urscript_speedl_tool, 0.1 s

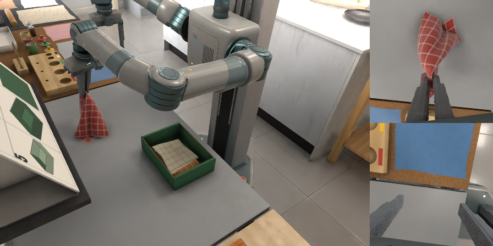R -323 587 1234, 0 100 0, 84 0 54, 110. L -358 607 911, -24 95 18, -60 0 -80, 9. Base. Camera 1549, 3 64 77, 100 -4 0

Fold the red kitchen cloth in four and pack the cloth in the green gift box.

speedl(in_tool([0.000, 0.000, 0.000, 0.00, 0.00, 0.00]), a=5) # right
rq_move(35) # right
speedl(in_tool([-0.030, -0.037, 0.042, 0.04, 0.27, 0.27]), a=5) # left
rq_move(243) # left
set_base([0.000, 0.000, 0.00])
